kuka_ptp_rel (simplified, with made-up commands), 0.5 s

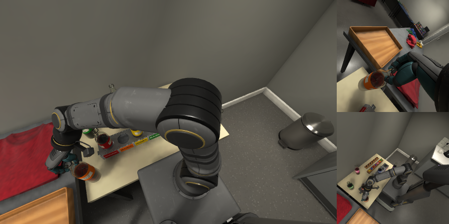R joints -50 6 0 114 43 43 -78, 252 370 236, 0 0 -100, -17 98 0, 18, tips 13 24 104, 18 54 105, 3 55 106. Torso joints 533. Base. Camera 4 129 733, 51 -24 -83, -43 -90 0

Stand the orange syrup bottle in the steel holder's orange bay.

PTP_REL {A1 3.90, A2 -6.70, A3 -2.84, A4 6.12, A5 0.32, A6 3.71, A7 -4.48}
GRIP(3.1)
